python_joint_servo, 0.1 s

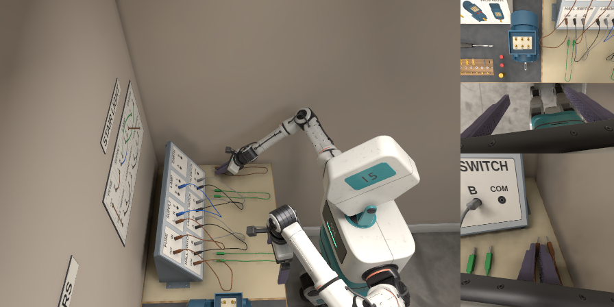R joints 88 89 -123 93 40 -29 71, 464 -629 827, 56 -31 -77, -48 -88 0, 10. L joints 138 23 -100 93 -45 99 -111, 366 74 1229, 0 0 -100, 0 -100 0, 128. Torso joints 388. Base. Camera 580 608 2427, -9 -64 -76, -99 17 -2
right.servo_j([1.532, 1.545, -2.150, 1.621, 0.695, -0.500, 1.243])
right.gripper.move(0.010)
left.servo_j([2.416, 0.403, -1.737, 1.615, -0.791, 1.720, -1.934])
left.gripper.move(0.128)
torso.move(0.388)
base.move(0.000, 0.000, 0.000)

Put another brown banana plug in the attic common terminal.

right.servo_j([1.596, 1.582, -2.071, 1.642, 0.966, -0.610, 0.916])
right.gripper.move(0.000)
left.servo_j([2.415, 0.403, -1.737, 1.614, -0.792, 1.720, -1.935])
